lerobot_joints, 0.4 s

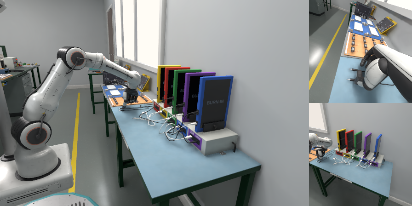R joints -22 29 86 28 60 -76, 596 385 16, -23 12 -97, 46 89 0, 7, tips 25 46 155, 25 87 157, 9 62 105, -14 57 94, -30 55 85. Torso joints 272. Base. Camera 187 -812 452, 47 83 -30, 88 -48 2
{"j1.pos": -22.2, "j2.pos": 29.2, "j3.pos": 85.9, "j4.pos": 28.5, "j5.pos": 60.2, "j6.pos": -75.8, "grip.pos": 5, "thumb_x.pos": 24.7, "thumb_y.pos": 46.2, "thumb_z.pos": 154.5, "index_x.pos": 25.3, "index_y.pos": 87.5, "index_z.pos": 156.8, "middle_x.pos": 8.9, "middle_y.pos": 61.8, "middle_z.pos": 105.3, "ring_x.pos": -14.3, "ring_y.pos": 57.4, "ring_z.pos": 93.8, "little_x.pos": -30.5, "little_y.pos": 55.3, "little_z.pos": 84.7, "t1.pos": 271.9, "forward.pos": 0.0, "left.pos": 0.0, "turn_left.pos": 0.0}

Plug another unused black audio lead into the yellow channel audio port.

{"j1.pos": -22.1, "j2.pos": 30.3, "j3.pos": 86.9, "j4.pos": 30.3, "j5.pos": 58.5, "j6.pos": -77.3, "grip.pos": 5, "thumb_x.pos": 24.7, "thumb_y.pos": 46.0, "thumb_z.pos": 154.6, "index_x.pos": 25.2, "index_y.pos": 87.6, "index_z.pos": 156.7, "middle_x.pos": 9.2, "middle_y.pos": 61.8, "middle_z.pos": 105.1, "ring_x.pos": -14.3, "ring_y.pos": 57.4, "ring_z.pos": 93.9, "little_x.pos": -29.9, "little_y.pos": 55.3, "little_z.pos": 84.6, "t1.pos": 272.0, "forward.pos": 0.1, "left.pos": 0.0, "turn_left.pos": 0.0}
